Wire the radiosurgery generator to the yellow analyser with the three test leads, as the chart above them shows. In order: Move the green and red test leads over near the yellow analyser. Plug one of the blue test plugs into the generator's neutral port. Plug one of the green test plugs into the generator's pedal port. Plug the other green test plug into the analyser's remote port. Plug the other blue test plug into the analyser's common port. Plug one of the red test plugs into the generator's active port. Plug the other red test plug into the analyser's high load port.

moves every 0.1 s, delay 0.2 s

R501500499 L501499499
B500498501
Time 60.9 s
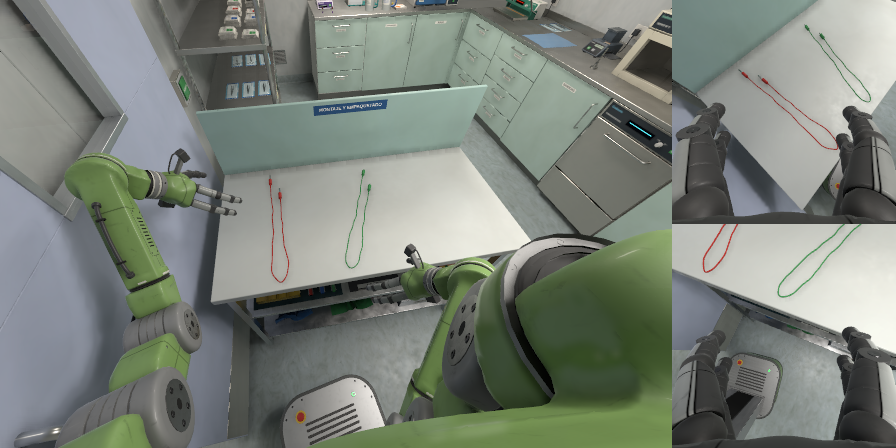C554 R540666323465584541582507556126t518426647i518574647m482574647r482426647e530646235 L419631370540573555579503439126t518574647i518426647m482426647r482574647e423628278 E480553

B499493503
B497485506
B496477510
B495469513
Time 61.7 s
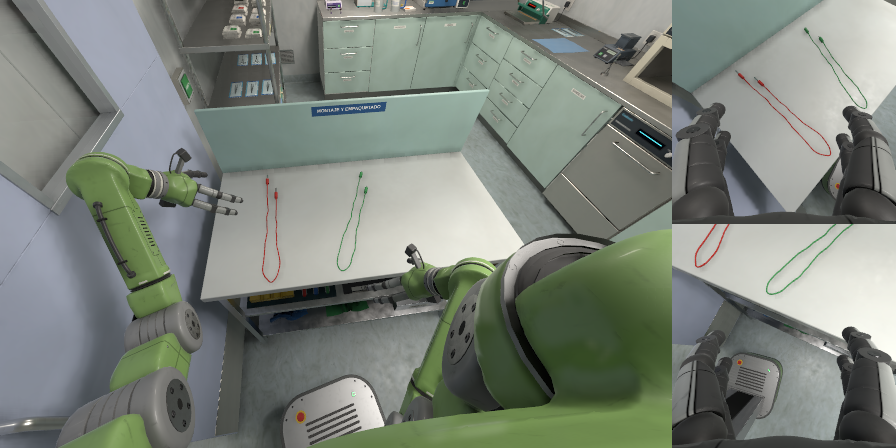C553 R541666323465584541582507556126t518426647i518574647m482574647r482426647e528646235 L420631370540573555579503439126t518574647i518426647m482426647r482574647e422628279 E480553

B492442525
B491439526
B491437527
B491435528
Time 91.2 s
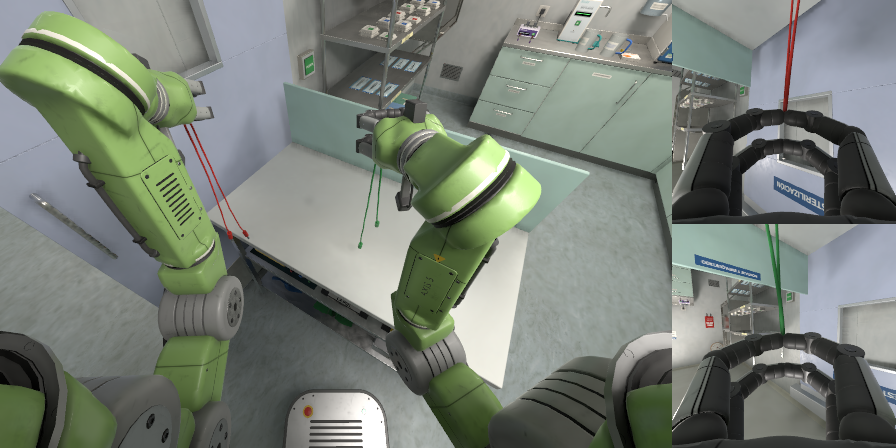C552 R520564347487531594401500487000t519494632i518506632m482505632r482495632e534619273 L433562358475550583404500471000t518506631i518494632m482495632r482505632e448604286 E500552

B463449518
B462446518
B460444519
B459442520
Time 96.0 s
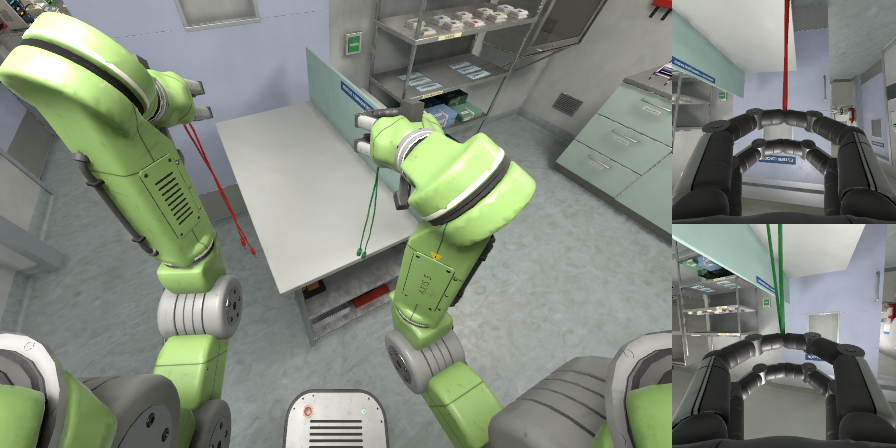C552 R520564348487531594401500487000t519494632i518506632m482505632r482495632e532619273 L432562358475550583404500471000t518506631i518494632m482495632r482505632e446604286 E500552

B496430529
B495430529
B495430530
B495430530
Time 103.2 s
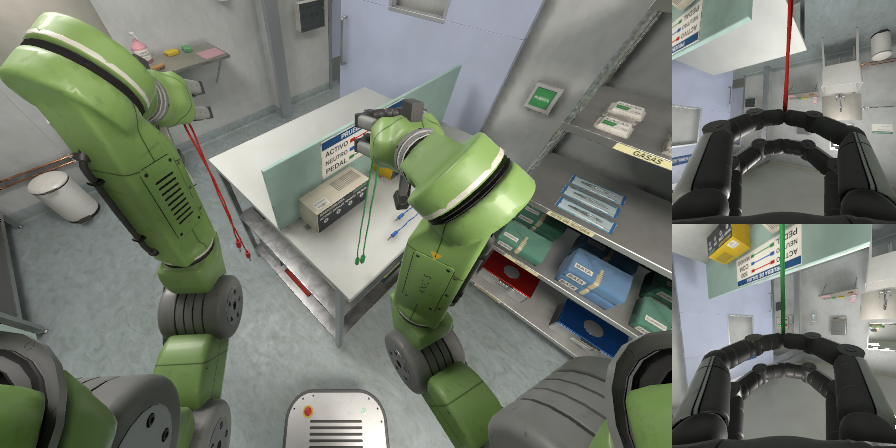C552 R520564348487531594401500487000t519494632i518506632m482505632r482495632e532619272 L432562359475550583404500471000t518506631i518494632m482495632r482505632e446604286 E500552

B515430544
B515431544
B515431543
B515432542
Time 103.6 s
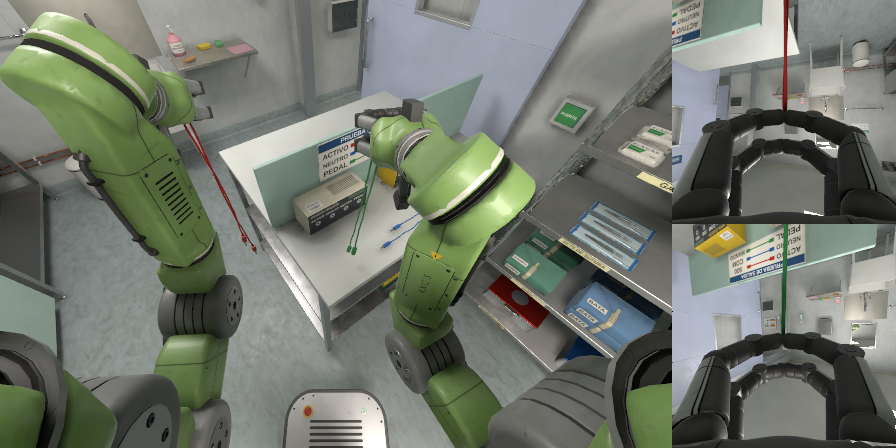C552 R520564348487531594401500487000t519494632i518506632m482505632r482495632e532619272 L432562359475550583404500471000t518506631i518494632m482495632r482505632e446604286 E500552

B515433542
B514434542
B514435541
B513437539
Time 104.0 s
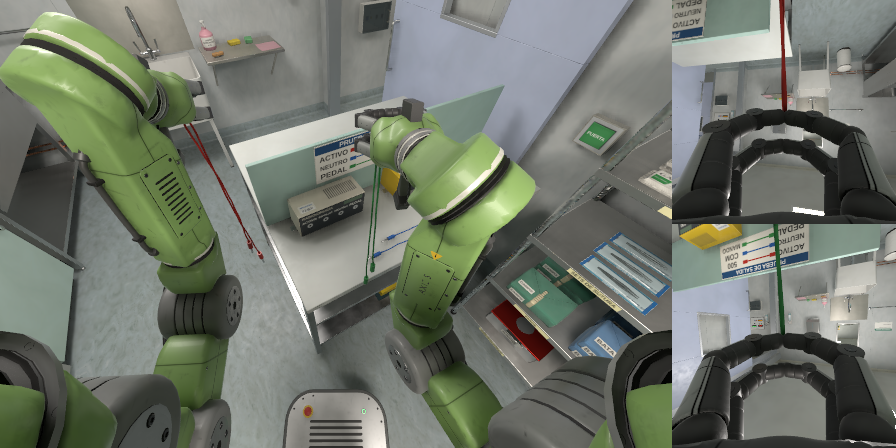C552 R520564348487531594401500487000t519494632i518506632m482505632r482495632e532619271 L432562359475550583404500471000t518506631i518494632m482495632r482505632e446604286 E500552

B513438538
B513440537
B512442537
B512444535
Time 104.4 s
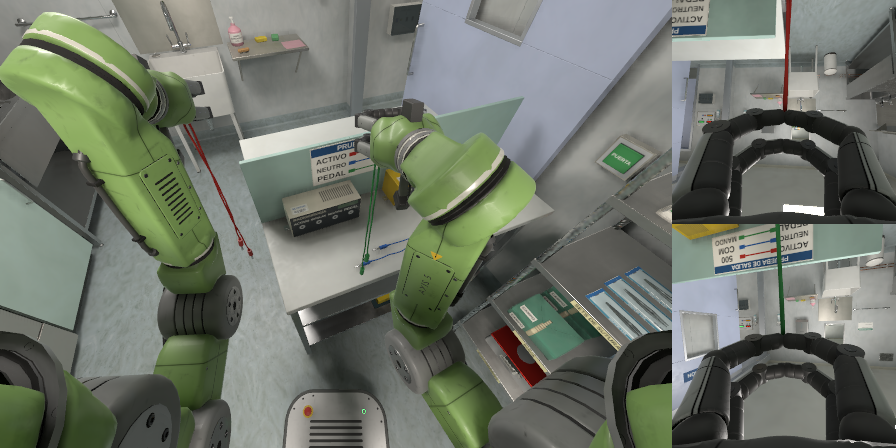C552 R520564348487531594401500487000t519494632i518506632m482505632r482495632e535619273 L432561358475550583404500471000t518506631i518494632m482495632r482505632e448604285 E500552

Li500520485 B511446534
B511449532
B510451531
R498499498 B509454529
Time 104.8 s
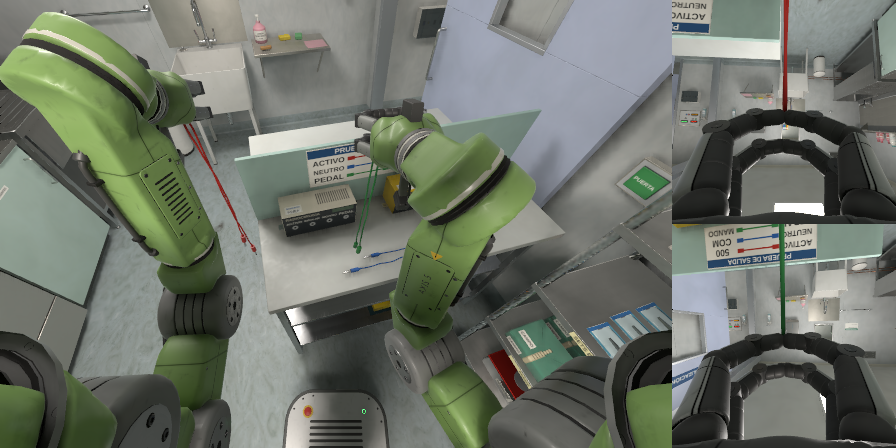C552 R520564348487531594401500487000t519494632i518506632m482505632r482495632e533619271 L432562358475550583404500471000t518506631i518494632m482495632r482505632e446604285 E500552

B509456527
B508459525
B508462524
B507466522
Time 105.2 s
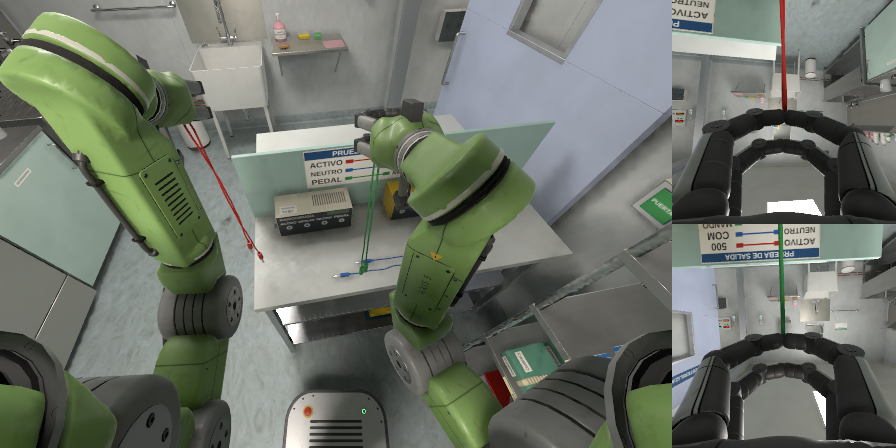C552 R520564348487531594401500487000t519494632i518506632m482505632r482495632e533619272 L432562358475550583404500471000t518506631i518494632m482495632r482505632e447604285 E500552

B506468520
B505471517
B505474516
B504478514
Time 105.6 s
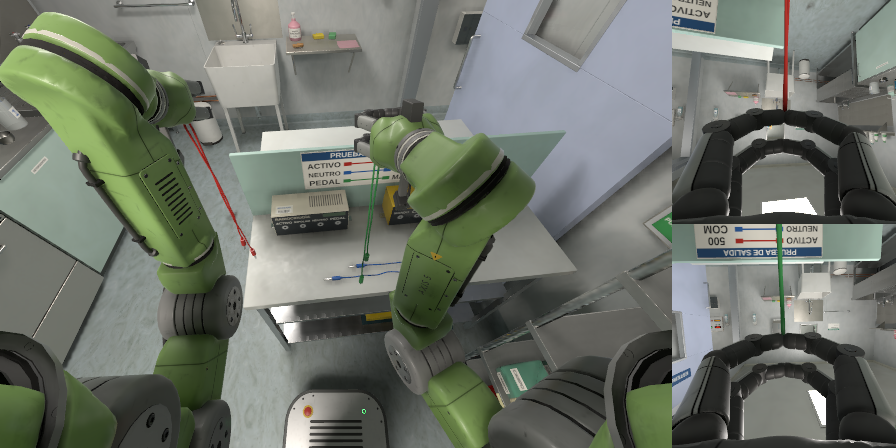C552 R519564348487531594401500487000t519494632i518506632m482505632r482495632e533619272 L432562358475550583404500471000t518506631i518494632m482495632r482505632e447604285 E500552

B503482512
B503485509
B503488507
B502492505
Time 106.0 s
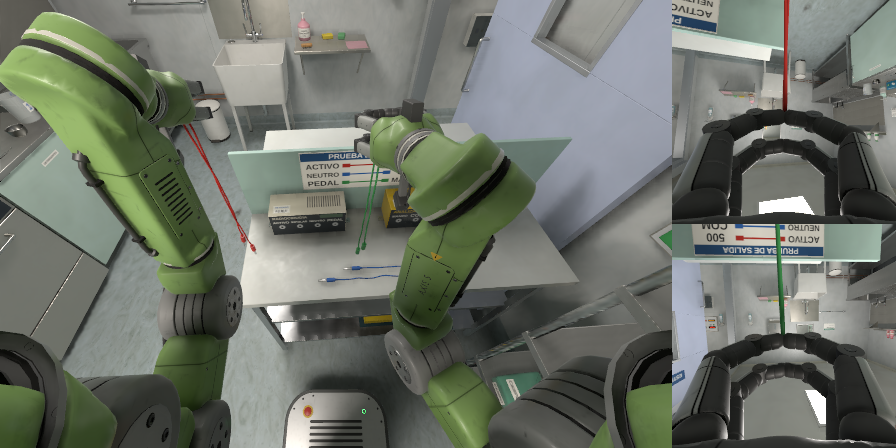C552 R519564348487531594401500487000t519494632i518506632m482505632r482495632e534619272 L432561358475550583404500471000t518506631i518494632m482495632r482505632e447604285 E500552

B500496503
hold
hold
hold
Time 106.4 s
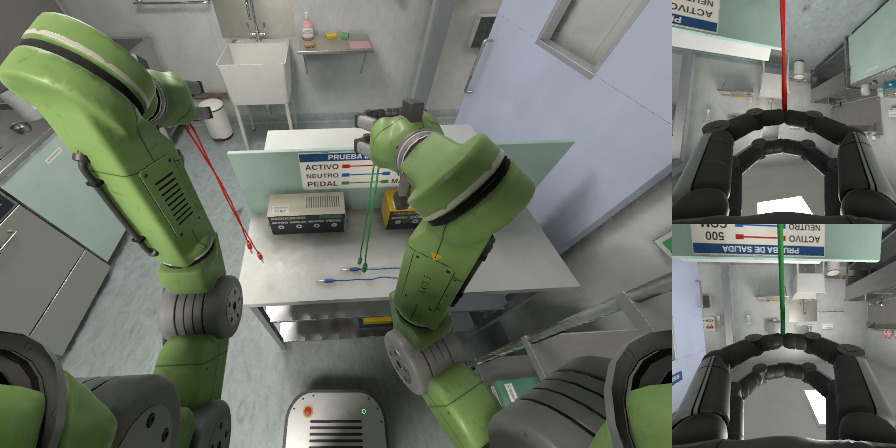C552 R519564348487531594401500487000t519494632i518506632m482505632r482495632e535619272 L432562358475550583404500471000t518506631i518494632m482495632r482505632e448604285 E500552

hold
hold
hold
hold
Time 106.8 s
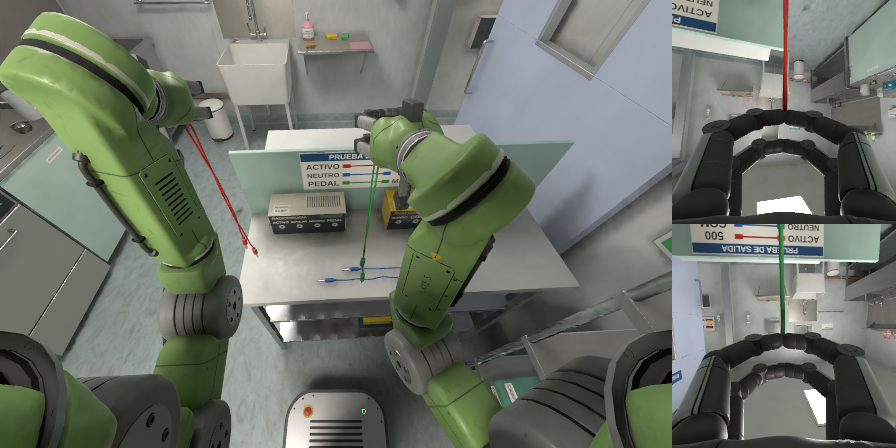C552 R520564348487531594401500487000t519494632i518506632m482505632r482495632e535619272 L432562358475550583404500471000t518506631i518494632m482495632r482505632e449604285 E500552

hold
hold
hold
hold
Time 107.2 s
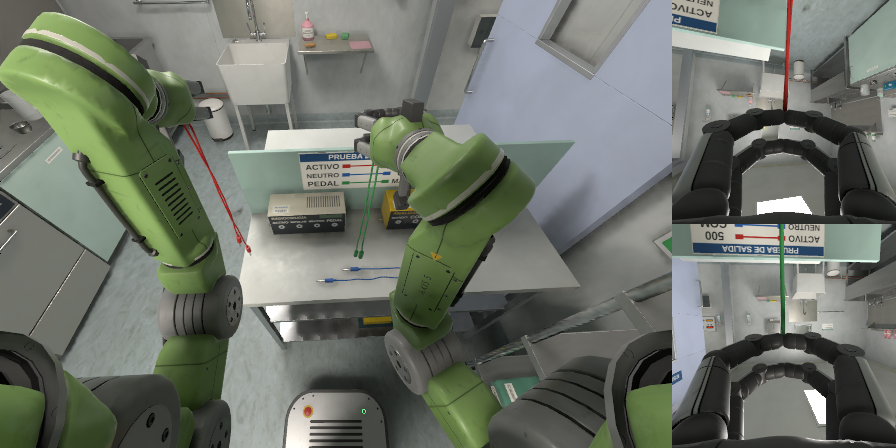C552 R520564348487531594401500487000t519494632i518506632m482505632r482495632e535619272 L432562358475550583404500471000t518506631i518494632m482495632r482505632e449604285 E500552

hold
hold
hold
hold
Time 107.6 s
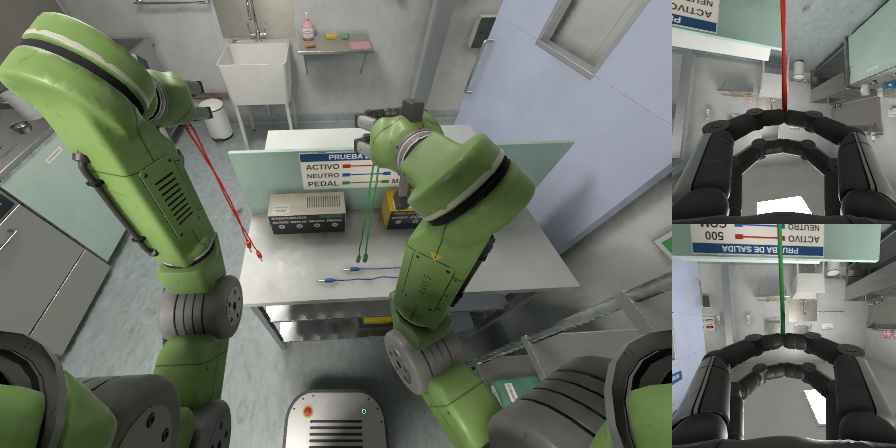C552 R520564348487531594401500487000t519494632i518506632m482505632r482495632e535619272 L432562358475550583404500471000t518506631i518494632m482495632r482505632e449604285 E500552

hold
hold
hold
hold
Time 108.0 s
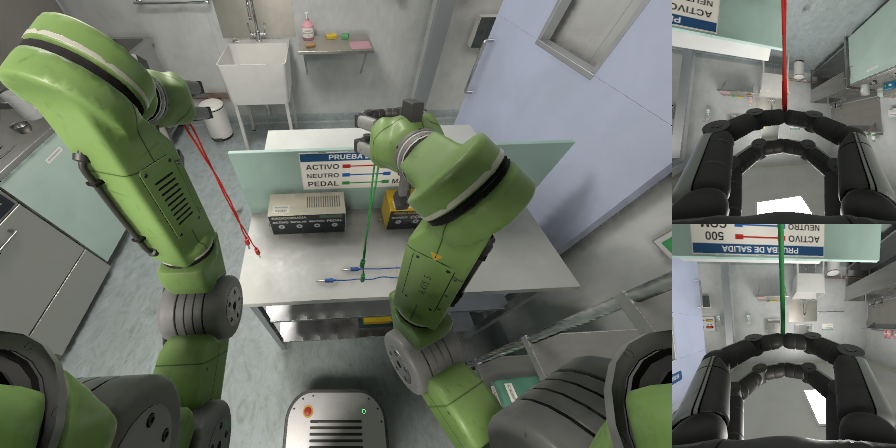C552 R520564348487531594401500487000t519494632i518506632m482505632r482495632e535619272 L432562358475550583404500471000t518506631i518494632m482495632r482505632e449604285 E500552

hold
hold
hold
hold
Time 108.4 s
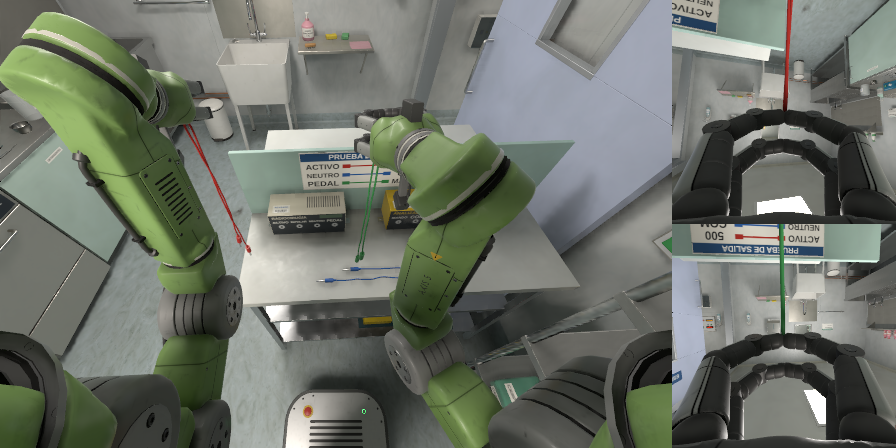C552 R520564348487531594401500487000t519494632i518506632m482505632r482495632e535619272 L432562358475550583404500471000t518506631i518494632m482495632r482505632e449604285 E500552

hold
hold
hold
hold
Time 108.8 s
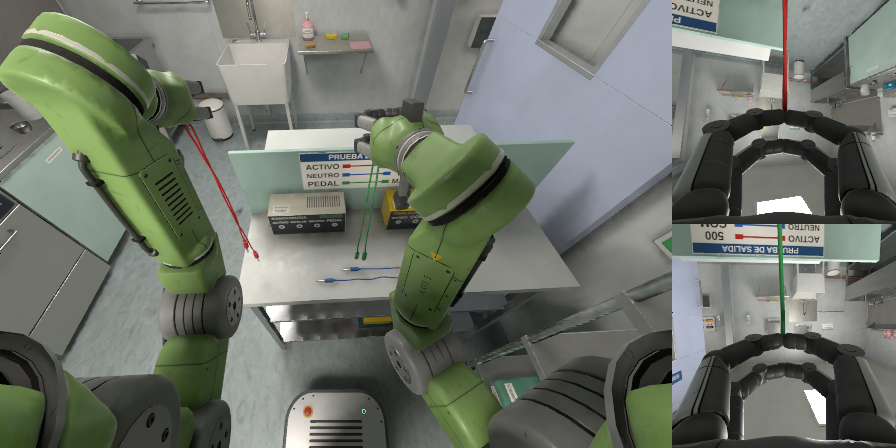C552 R520564348487531594401500487000t519494632i518506632m482505632r482495632e535619272 L432562358475550583404500471000t518506631i518494632m482495632r482505632e449604285 E500552

hold
R505504505 L506506499
R509511512 L512515500
R514517516500501500500 L519522501500502500500
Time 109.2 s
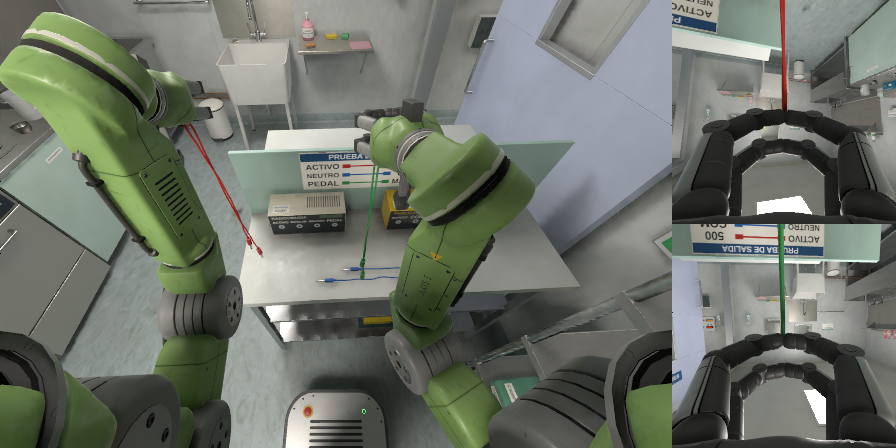C552 R520564348487531594401500487000t519494632i518506632m482505632r482495632e535619272 L432562358475550583404500471000t518506631i518494632m482495632r482505632e449604285 E500552

R518521516499502500500 L525525501500504500500
R524524513498505500500 L531526502500507500500
R531525510496508500500 L535527502500509500500
R535526508495510500500 L536527501500510500500
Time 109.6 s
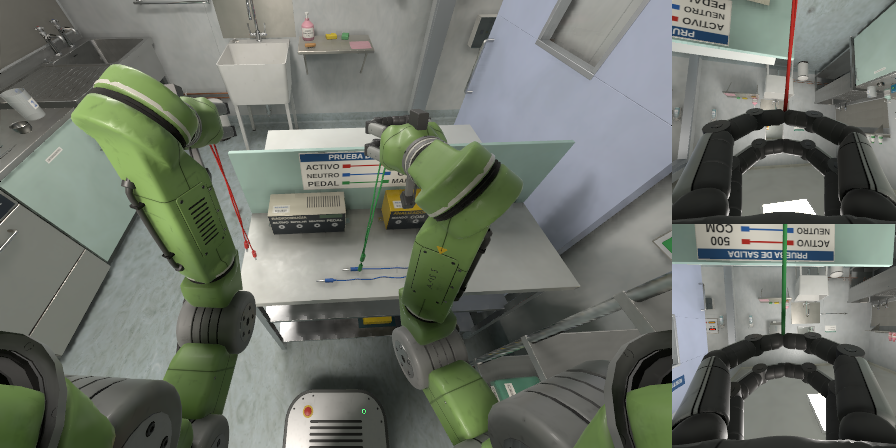C552 R526572355489532594401500489000t519494632i518506632m482505632r482495632e539624273 L441572359478550584403500475000t518506631i518494632m482495632r482505632e452612282 E500552

R536527507495511501500t500515488i500477482m500476482r500524482 L536527501500510500500
R536527508495511501500t500514488i500478482 L536527502500510500500
R536527508494511500500t500513489i500479484m500478483r500522484 L536528503500510500500
R536527508494511500500t500516487i500476480m500474480r500525480 L536529504499510500500
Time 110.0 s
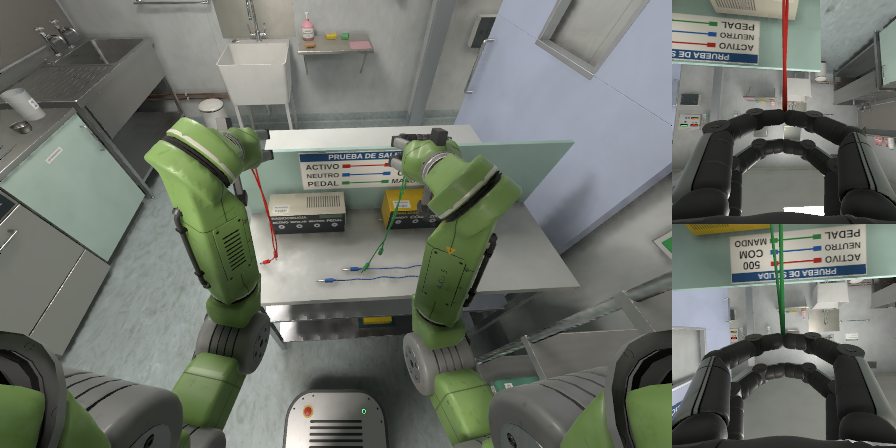C552 R541584359502539592400499503000t519494632i518506632m482505632r482495632e544630271 L457584361491550586401500489000t518506631i518494632m482495632r482505632e457622278 E500552

R536528508495511500500t500518484i500473476m500471475r500528476 L536530504499510500500
R537529508495510500500t500515488i500477482m500475481r500524482 L536532504499509500500
R536530508495510501500t500516487i500476480m500474480r500525480 L536533504498508500500
R536532508496509501500t500518484i500473476m500471475r500528476 L536534504498507500500
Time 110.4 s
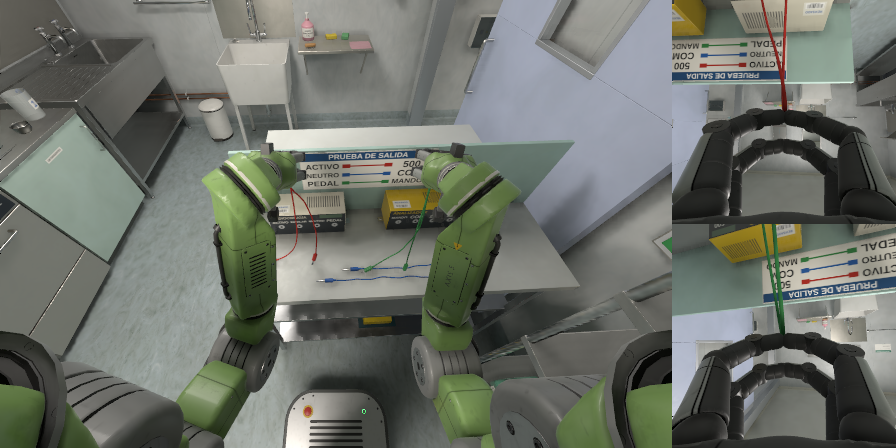C552 R558597363516546587402499519000t519494632i518506632m482505632r482495632e548633269 L473597363503551586400499504000t518506631i518494632m482495632r482505632e459631273 E500552

R536534508496508501500t500516487i500476480m500474480r500525480 L535536505497507500500
R536536508496507501500t500514488i500477482m500476482r500524482 L534537506497507501500
R535536508496507501500t500517486i500474478m500473478r500527478 L534537506497506501500t500485488i500524481m500525480r500475481
R535537508497507501500i500475479 L535538505497506501500t500482485i500527477m500528476r500472476
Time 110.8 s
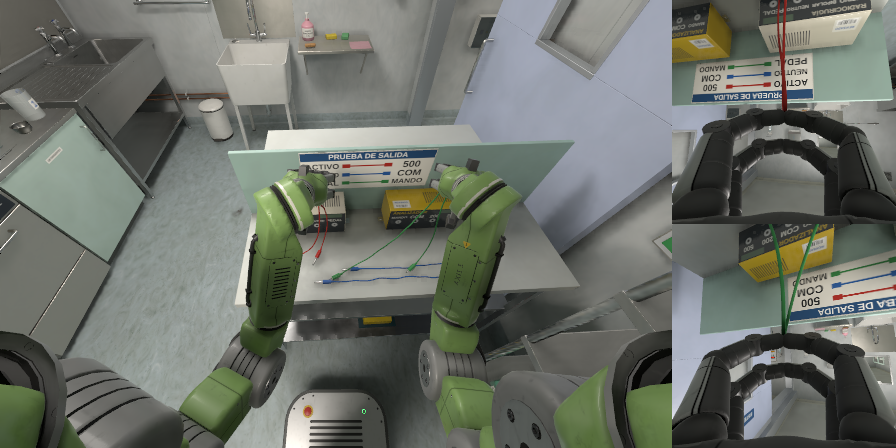C552 R574612367526552581405499531000t519494632i518506632m482505632r482495632e551637268 L489612365511554583401499514000t518506631i518494632m482495632r482505632e461637269 E500552

R535538508497506502500i500474478 L535538505497506500500t500480483i500529473m500531472r500470473
R535538508497506502500t500519483i500471474m500470473r500530474 L535537506497506500500t500478480i500532469m500533468r500467468
R535537508497506501500t500521481i500469470m500468469r500532470 L534537506497506501500t500477478i500534465m500535464r500465464
R534537508497506501500t500523478i500467466m500465465r500534466 L534537506497506501500t500476477i500535463m500536462r500464462
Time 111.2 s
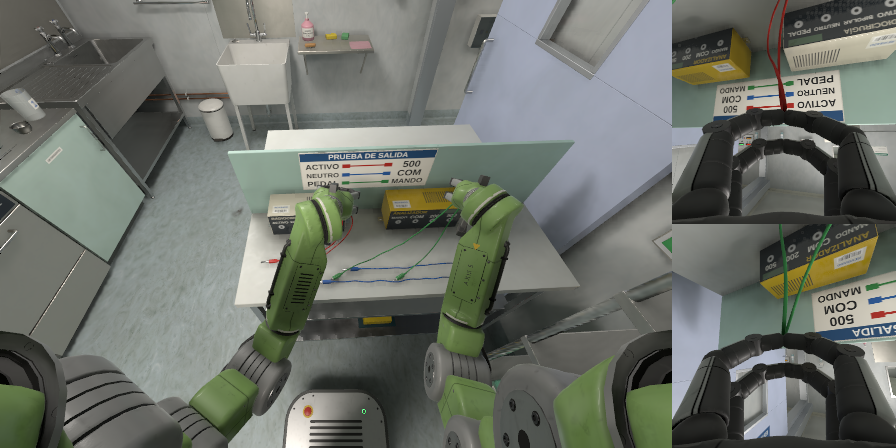C552 R590628371531557576408498540000t519494632i518506632m482505632r482495632e554641266 L504629368517558579403498522000t518506631i518494632m482495632r482505632e463641267 E500552

R534538508497506502500t500525476i500465462m500464461r500536462 L534537506497506501500
R535538508497506502500 L534538506497506501500
R535537508497506501500m500464461 L534538506497506500500
R535537508497506501500 L534537506497506500500
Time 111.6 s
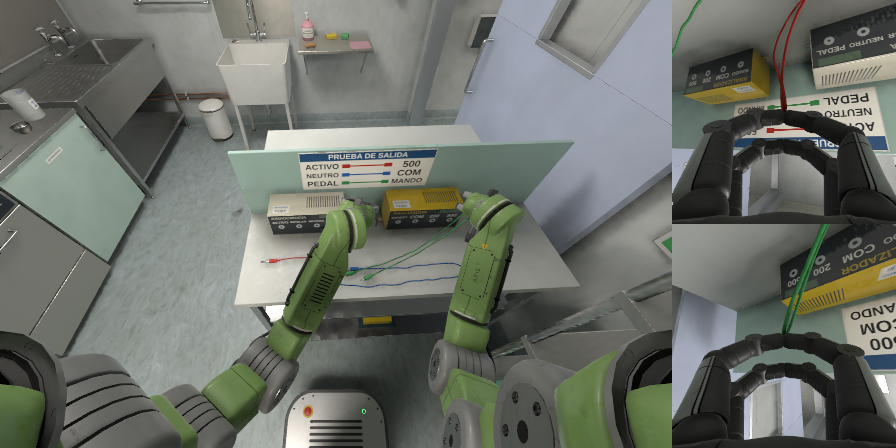C552 R605645375536562570412498548000t519494632i518506632m482505632r482495632e557643267 L520646371522563575405497531000t518506631i518494632m482495632r482504631e466643268 E500552

R534537509497505501500 L534537506497506501500
R534537509497505501500 L534537506497506501500
R535537508497506502500 L534537506497506501500
R534537508497506502500 L533537506497506500500
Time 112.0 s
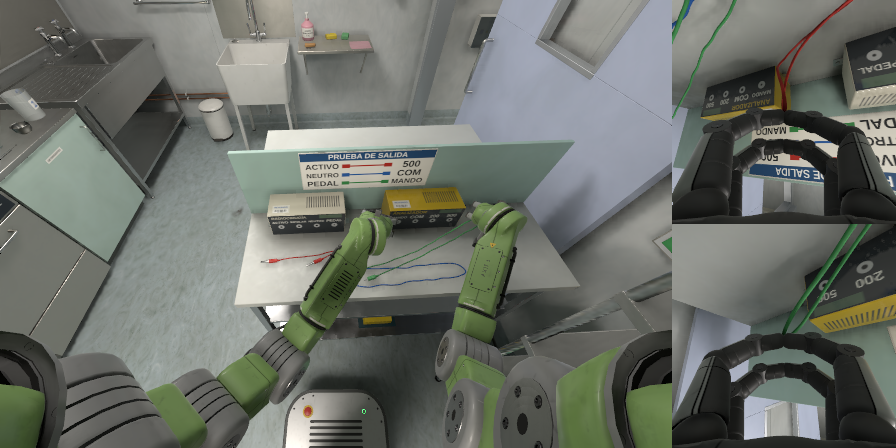C552 R621663379540566563416498555000t519494632i518506632m482505632r482496632e562643271 L535663374527566570408498539000t518506631i518494632m482495632r482504631e471642271 E500552

R534537509497506501500 L534537506497506500500
R534536509497506501500 L534537507496506501500
R534536509497506501500 L533536507496506501500
R533535508497505501500 L532535507497506501500
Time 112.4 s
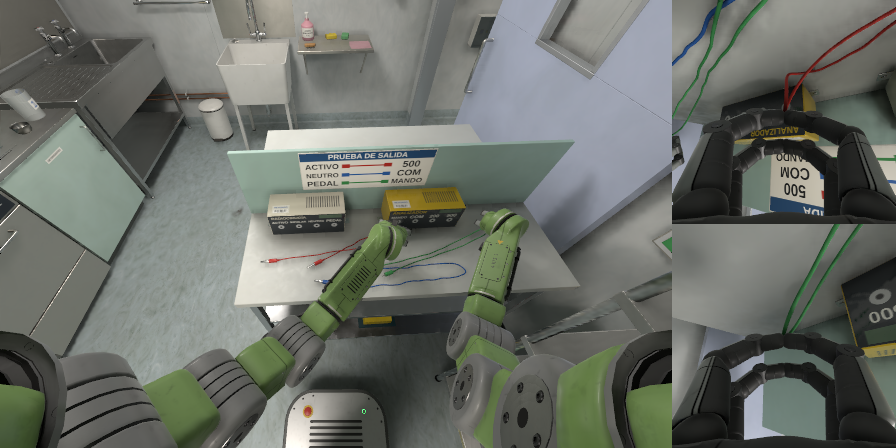C552 R636680382544570556422499562000t519494632i518506632m482505632r482496632e569640279 L551680376532570564411499546000t518506631i518494632m482495632r482504631e479639277 E500552

R531533508497505501500 L530533506498505501500
R524524506498504501500 L523524505498504500500
R515515504499503501500 L515515503498503500500
R506506500 L506506500
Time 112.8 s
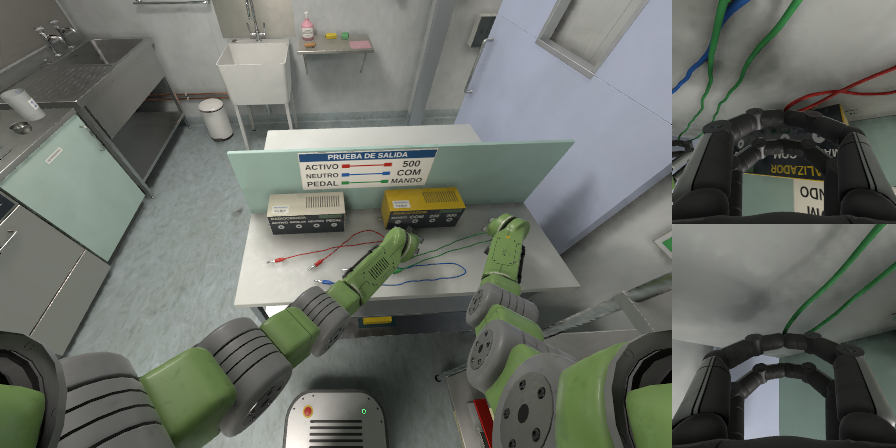C552 R651696386546574550427500568000t519494632i518506632m482505632r482496632e579631290 L565696379535574558415499553000t518506631i518494632m482495632r482504631e490628287 E500552

R500499498 L500499497
Rt500523478i500466466m500465465r500535466 Lt500477479i500533467m500534466r500466466
Rt500520482i500469472m500468472r500531472 Lt500480483i500530473m500531472r500469473
Rt500517486i500473478m500472478r500527478 Lt500483486i500526478m500527478r500473478
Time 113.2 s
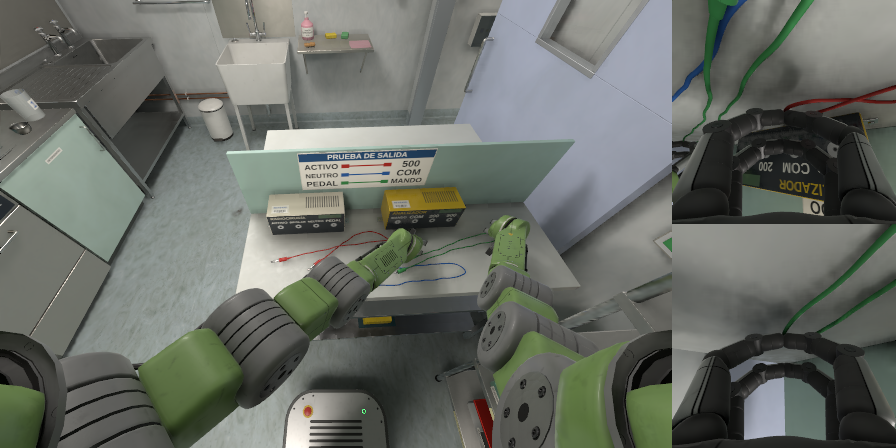C553 R654699386546574548428500570000t519494632i518506632m482505632r482496632e584624296 L568699380536574556416500555000t518506631i518494632m482495632r482504631e498614295 E500552

R499499499t500514489i500478483m500477483r500523483 Lt500487490i500522484m500523484r500478484
Rt500512490i500480485m500479485r500521485 Lt500488490i500520485m500521485r500480485
Rt500505494i500490491m500489491r500510491 Lt500496494i500510491m500510491r500490491
Rt500492498i500506497m500506497r500494497 Lt500508498i500494497m500494497r500507497
